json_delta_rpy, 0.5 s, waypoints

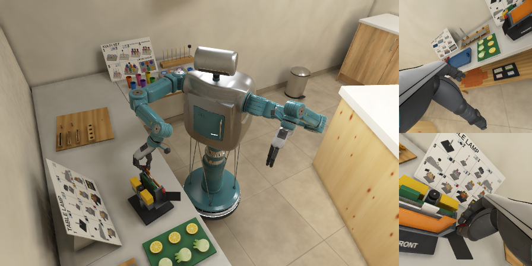R 588 -102 186, 0 0 -100, 75 -67 0, 5, tips 15 37 124, 24 55 124, 6 59 125. L 309 420 302, 0 0 -100, -100 0 0, 96, tips 15 12 123, 21 -106 124, 4 -106 125. Base. Camera 1184 520 1129, -66 -36 -66, -50 86 3

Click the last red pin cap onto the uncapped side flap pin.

{"right": {"position": {"x": -0.8, "y": -0.7, "z": 5.5}, "grip": 0.00, "thumb": {"thumb_x": -2.0, "thumb_y": 8.0, "thumb_z": -3.0}, "index": {"index_x": -0.3, "index_y": -1.2, "index_z": -0.1}, "middle": {"middle_x": 0.0, "middle_y": -8.0, "middle_z": -3.0}}, "left": {"position": {"x": -0.2, "y": -0.3, "z": 0.0}}, "base": {"forward": -0.1, "left": -0.2, "turn_left": 0.0}}
